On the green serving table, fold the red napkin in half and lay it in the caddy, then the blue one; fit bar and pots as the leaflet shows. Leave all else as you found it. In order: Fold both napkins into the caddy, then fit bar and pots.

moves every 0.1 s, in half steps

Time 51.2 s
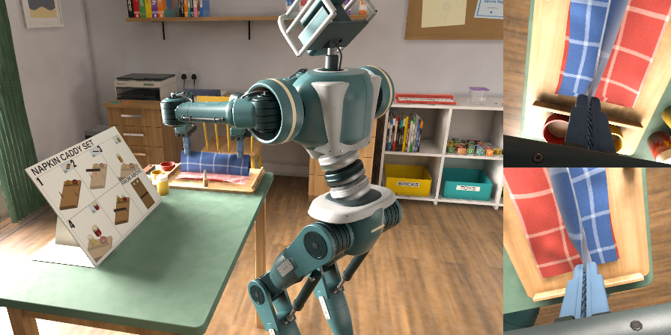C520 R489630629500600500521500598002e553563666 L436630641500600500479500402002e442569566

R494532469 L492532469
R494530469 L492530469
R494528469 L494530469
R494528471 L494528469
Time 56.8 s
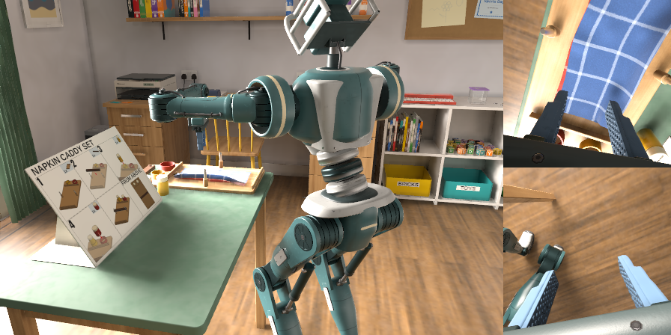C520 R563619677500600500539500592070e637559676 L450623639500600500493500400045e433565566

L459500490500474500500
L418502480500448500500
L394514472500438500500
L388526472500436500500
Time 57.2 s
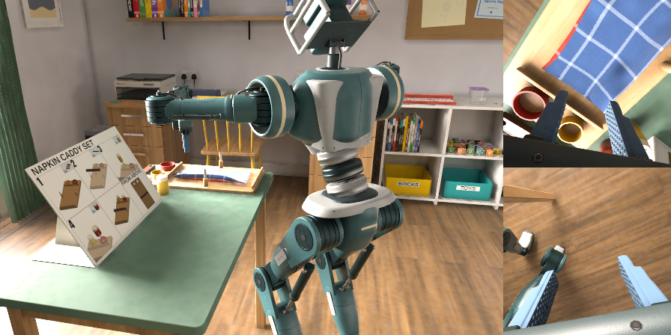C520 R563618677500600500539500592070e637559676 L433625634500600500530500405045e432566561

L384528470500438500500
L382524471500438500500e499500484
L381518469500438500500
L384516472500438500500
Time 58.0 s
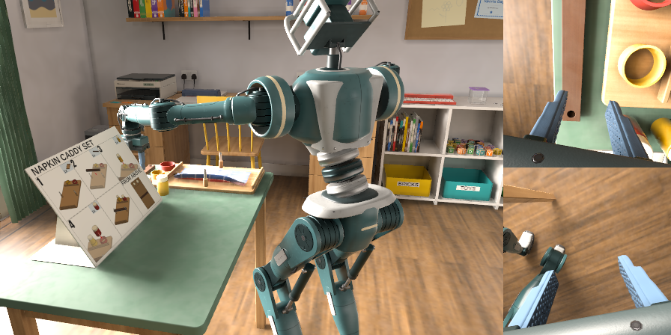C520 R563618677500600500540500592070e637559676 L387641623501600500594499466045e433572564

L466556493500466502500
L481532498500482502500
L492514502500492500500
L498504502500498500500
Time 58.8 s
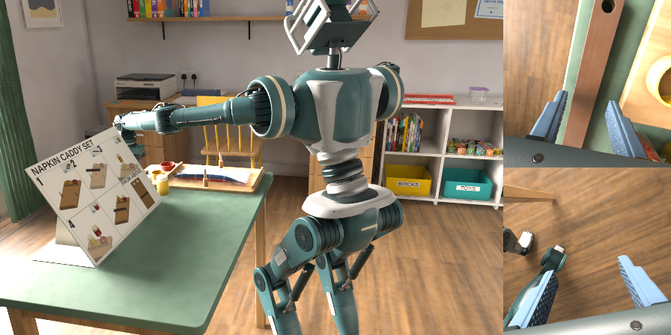C520 R563619677500600500540500592070e637559676 L384647622500600500598500478045e435576570

hold
L494500479486500503506
L488498460475500505507
L487496456471500506500
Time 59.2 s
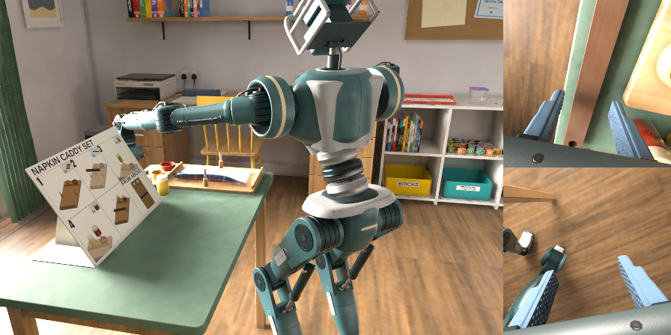C520 R563619677500600500540500592070e637559676 L382647616498599488598500478052e435576571

L490494459475500507500
L494496471483500506500
L497498484490500502500
L499500494
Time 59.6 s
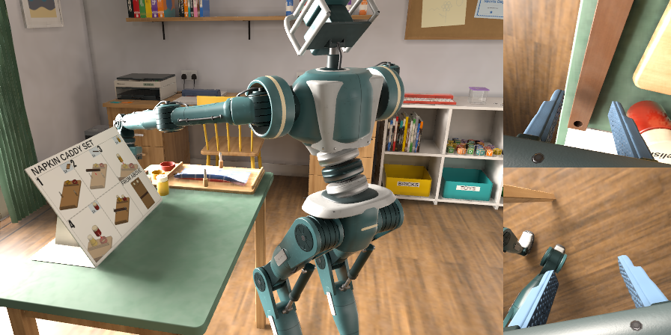C520 R563618677500600500539500592070e637559676 L381646611495597477598500479052e436575573

L500500498498500500500
hold
hold
L500502500
L500504498500502500500
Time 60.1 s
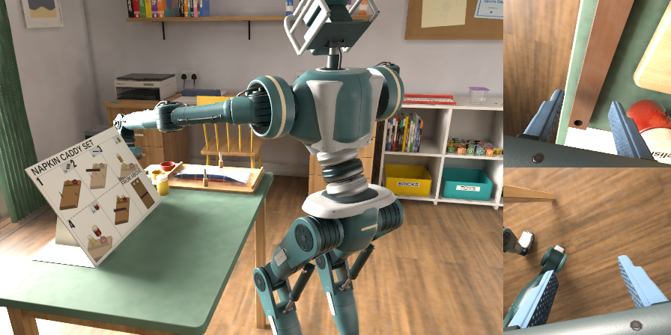C520 R563619677500600500539500592070e637559676 L381646611495597476598500479052e436575573

L499506494
L498506490500502500500
L498506492
L497508495
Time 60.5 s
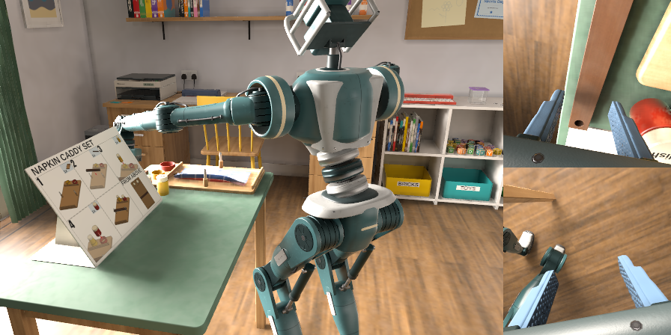C520 R563618677500600500539500592070e637559676 L380648609494597476597500477052e435576571

L497510496
L499510496
L500510498500502500493
L500510498
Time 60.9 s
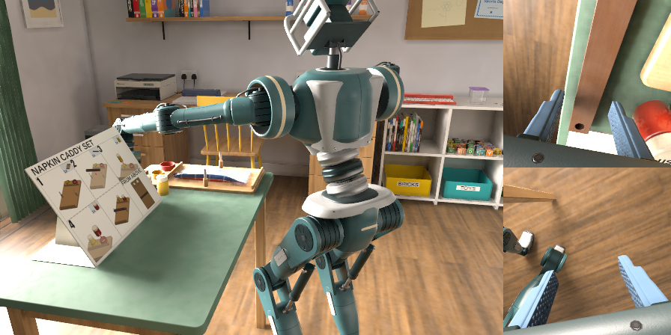C520 R563618677500600500540500592070e637559676 L380650608494597476597500477052e436577571

L500510498500500500487
L499510496
L500510498
hold
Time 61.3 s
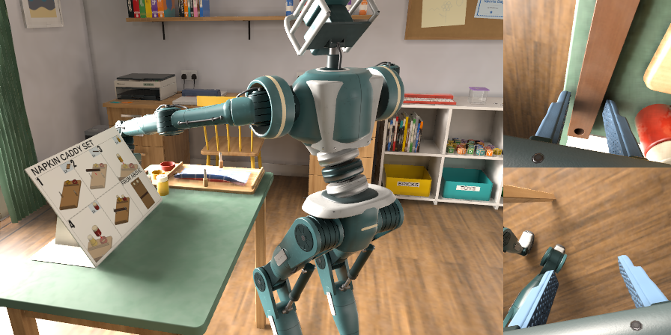C520 R563618677500600500540500592070e637559676 L380652608494597476597500477039e436578572

L500502500
L500500500500500500461
hold
hold
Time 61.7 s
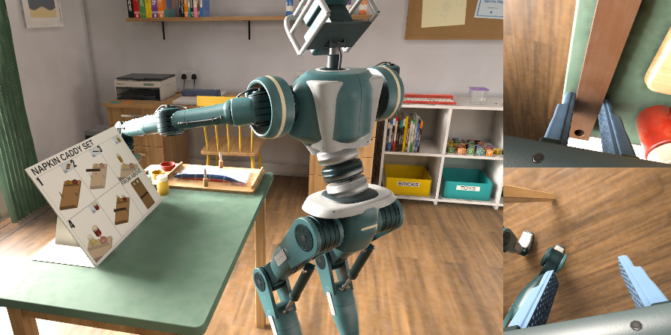C520 R563619677500600500540500592070e637559676 L380652608494597476597500477028e436578572

hold
hold
hold
L502482510e498484511
L507462523
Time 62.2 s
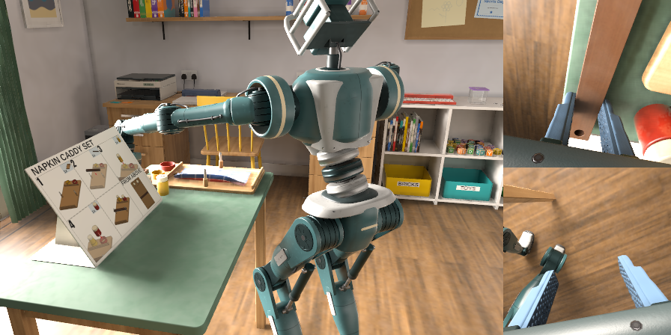C520 R563618677500600500540500592070e637559676 L380650609494597476597500477027e436577572

L515440546
L526432560
L544432558
L565438548
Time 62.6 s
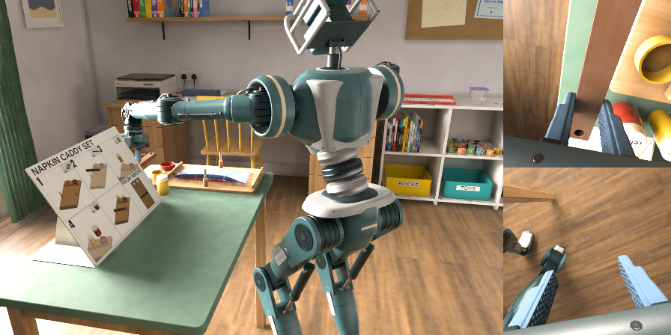C520 R563619677500600500540500592070e637559676 L388636621494597476597500477027e436570576

L582448534500500498500
L594458522
L602470508e488484460
L606480497e489484457
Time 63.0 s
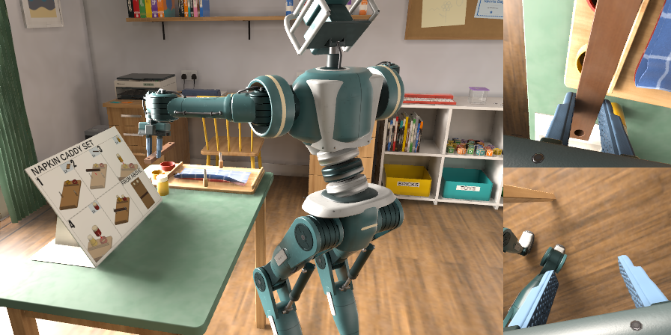C520 R563618677500600500539500592070e637558676 L409627625494597477597501476027e434566568

L609492486500498498500
L613500481
L612502479500498498500
L610504478
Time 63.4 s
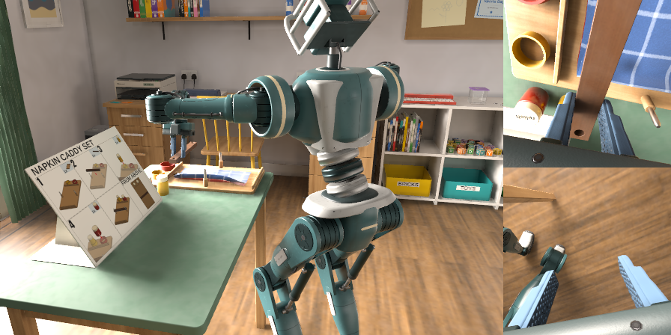C520 R563618677500600500539500592070e637559676 L433627622494597477597501477027e432565561

L602504479
L590504482500498498500
L563502487
L535502493
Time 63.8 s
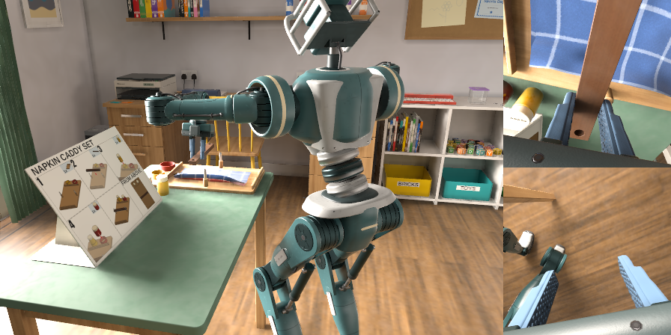C520 R563618677500600500540500592070e637559676 L449627618494597477598500478027e432566559

L516502497
hold
hold
hold
L516504497
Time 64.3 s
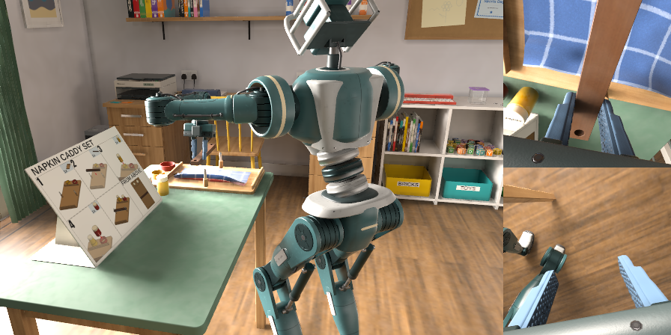C520 R563619677500600500540500592070e637559676 L450627618495597477598500478027e432566560

L533510493e502500508
L539512492e502498510
L535510493
L522508496
